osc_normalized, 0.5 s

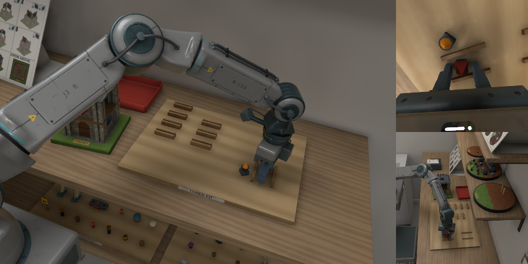R 537 -431 30, 0 0 -100, 98 -20 0, 37. Camera -165 -442 685, 75 22 -63, 35 -93 9

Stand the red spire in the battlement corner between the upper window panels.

[0.000, -0.001, 0.009, 0.001, 0.000, -0.008, 1.00]
